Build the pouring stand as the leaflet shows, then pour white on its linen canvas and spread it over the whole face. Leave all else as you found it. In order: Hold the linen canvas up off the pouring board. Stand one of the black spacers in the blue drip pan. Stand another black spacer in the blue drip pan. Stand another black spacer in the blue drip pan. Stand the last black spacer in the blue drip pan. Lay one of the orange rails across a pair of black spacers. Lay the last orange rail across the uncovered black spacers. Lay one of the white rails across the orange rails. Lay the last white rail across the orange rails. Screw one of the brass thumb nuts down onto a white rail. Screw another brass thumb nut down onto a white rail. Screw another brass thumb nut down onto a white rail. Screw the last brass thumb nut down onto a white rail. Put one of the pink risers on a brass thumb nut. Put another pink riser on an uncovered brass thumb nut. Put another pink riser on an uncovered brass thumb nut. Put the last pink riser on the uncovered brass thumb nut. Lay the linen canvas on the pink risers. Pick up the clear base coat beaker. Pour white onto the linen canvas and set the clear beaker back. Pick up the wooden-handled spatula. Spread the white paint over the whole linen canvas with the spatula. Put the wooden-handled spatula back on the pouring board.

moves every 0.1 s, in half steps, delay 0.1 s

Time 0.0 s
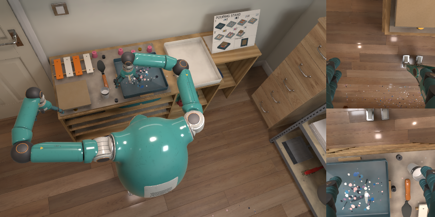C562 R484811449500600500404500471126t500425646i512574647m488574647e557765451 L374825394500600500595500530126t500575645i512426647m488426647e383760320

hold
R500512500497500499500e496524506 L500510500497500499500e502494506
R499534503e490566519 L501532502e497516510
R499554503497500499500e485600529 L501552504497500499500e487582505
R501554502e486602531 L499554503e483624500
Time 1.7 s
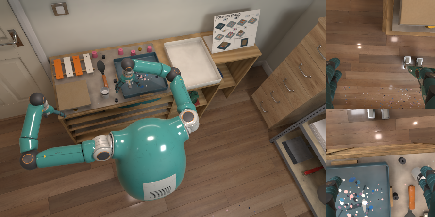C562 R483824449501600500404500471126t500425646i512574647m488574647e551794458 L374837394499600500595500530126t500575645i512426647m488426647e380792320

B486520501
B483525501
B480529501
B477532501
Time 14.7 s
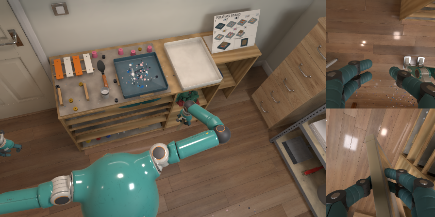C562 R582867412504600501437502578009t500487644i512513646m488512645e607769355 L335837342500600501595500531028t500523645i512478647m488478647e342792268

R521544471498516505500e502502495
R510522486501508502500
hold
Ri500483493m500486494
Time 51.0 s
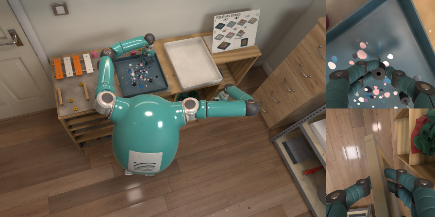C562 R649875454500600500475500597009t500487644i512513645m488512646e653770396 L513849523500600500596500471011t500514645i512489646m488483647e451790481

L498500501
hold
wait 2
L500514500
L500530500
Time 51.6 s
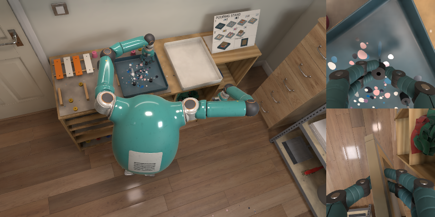C562 R649875454500600500475500597009t500487644i512513645m488512646e653770396 L513849523500600500596500471011t500514645i512489646m488483647e451791481

L500540500
L500540500
L500534500
L500524500
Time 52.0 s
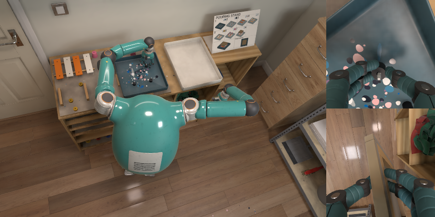C562 R649875454500600500475500597009t500487644i512513645m488512646e653770396 L513858523500600500596500471011t500514645i512489646m488483647e451794481

L500510500i500505498m500518493
hold
hold
Lt500492497i500503499m500509497
Lt500501500i500501500m500501500
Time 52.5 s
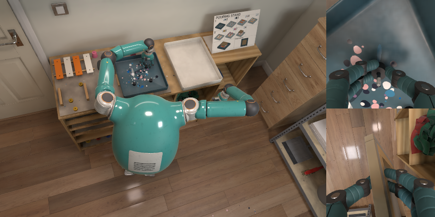C562 R649875454500600500475500597009t500487644i512513645m488512646e653770396 L513860523500600500596500471011t500514645i512489646m488483647e452796481

Lt500502500i500499500m500499500
Lt500502500i500497500m500497500
Lt500503500i500495500m500496500
Lt500506500i500491500m500494499
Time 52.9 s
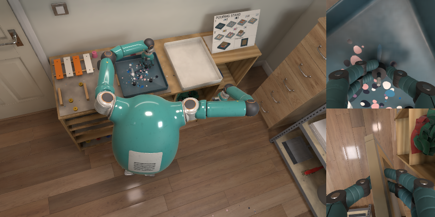C562 R649875454500600500475500597009t500487644i512513645m488512646e653770396 L513860523500600500596500471015t500517645i512488646m488481647e452796481

Li500491500m500497499
Li500494501m500499500
Lm500501500
hold
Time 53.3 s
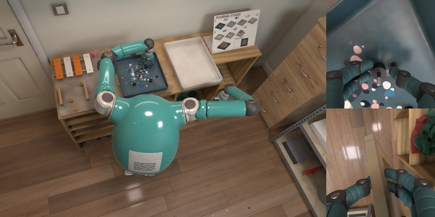C562 R649875454500600500475500597009t500487644i512513645m488512646e653770396 L513860523500600500596500471027t500523645i512479646m488477647e452796481

L500490500500502500500
L500468500
L488442502500504500500
L468422506500510500500
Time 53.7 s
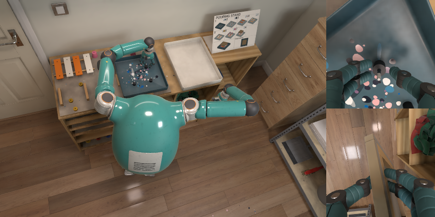C562 R649875454500600500475500597009t500487644i512513645m488512646e653770396 L513855523500600500596500470028t500523645i512478647m488478647e451795481

L438432511500518500500
L406460518500524500500
L384486522500526500500
L378498523500528500500
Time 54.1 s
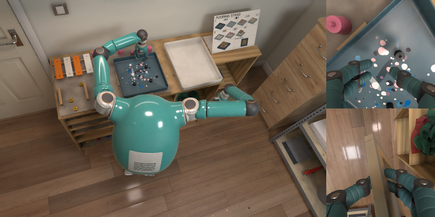C562 R649875454500600500475500597009t500487644i512513645m488512646e653770396 L497843526500600500590500457028t500523645i512478647m488478647e441788480

L380500522498528501500
L382500521498526501500
L380500522500526500500
L380500522500528500500
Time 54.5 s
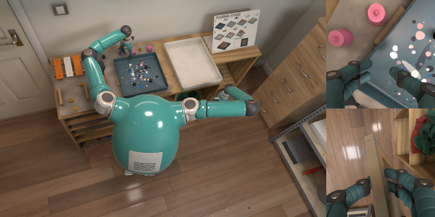C562 R649875454500600500475500597009t500487644i512513645m488512646e653770396 L471843531500600500580500440028t500523645i512478647m488478647e425787475

L380500522500528500500
L380500522500526500500
L386504522500526500500
L393510521501526502500
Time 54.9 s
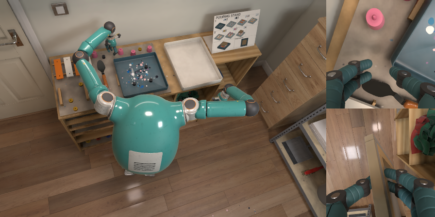C562 R649875454500600500475500597009t500487644i512513645m488512646e653770396 L445843536501600500567500426028t500523645i512478647m488478647e414787469

L418522516501522502500
L458534507500514500500
L488534502500508500500
L498518501
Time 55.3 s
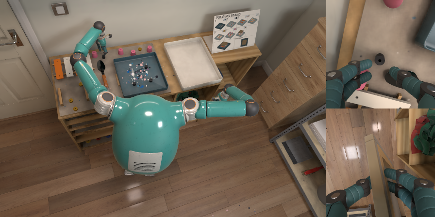C562 R649875454500600500475500597009t500487644i512513645m488512646e653770396 L431849538501600500556499417028t500523645i512478647m488478647e410789467

hold
hold
hold
L499516498
L501532497
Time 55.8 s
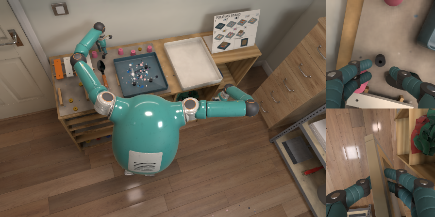C562 R649875454500600500475500597009t500487644i512513645m488512646e653770396 L431850538500600500555500417028t500523645i512478647m488478647e410790467

L501544497
L502544499
L499538498
L500526500
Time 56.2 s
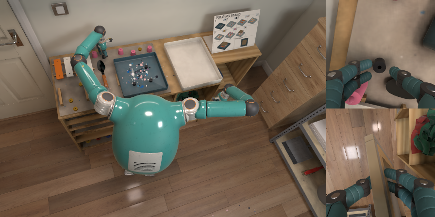C562 R649875454500600500475500597009t500487644i512513645m488512646e653770396 L431858538500600500555500417028t500523645i512478647m488478647e410794467

L500514500
hold
hold
hold
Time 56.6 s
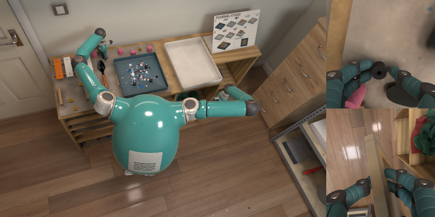C562 R649875454500600500475500597009t500487644i512513645m488512646e653770396 L431862538500600500555500417028t500523645i512478647m488478647e411795467

Lt500495500i500505500m500506500
hold
Lt500495500i500505500
Lt500495500i500505500m500506500
Lt500495500i500506500m500506500
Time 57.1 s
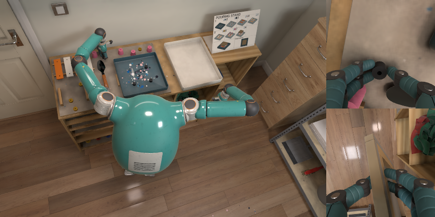C562 R649875454500600500475500597009t500487644i512513645m488512646e653770396 L431862538500600500555500417018t500518645i512483647m488483647e411795467

Lt500499500i500501500m500501500
Lt500493497i500505497m500505497
Lt500487495i500509496m500509496
Lt500483493i500513495m500512495
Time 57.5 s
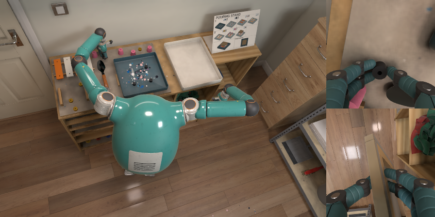C562 R649875454500600500475500597009t500487644i512513645m488512646e653770396 L431862538500600500555500417016t500517646i512484647m488485647e411795467

hold
L502488499i500513495m500513495
L506468498
L521442492500496500500
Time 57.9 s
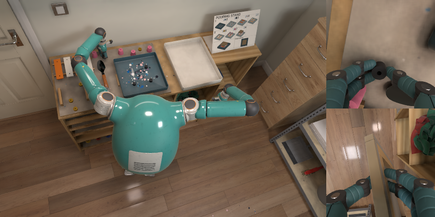C562 R649875454500600500475500597009t500487644i512513645m488512646e653770396 L432860538500600500555500417014t500516645i512484646m488485646e410795467

L545422483500488500500
L572426475500468500500e503458501
L590452468500440500500
L602478464498420501500
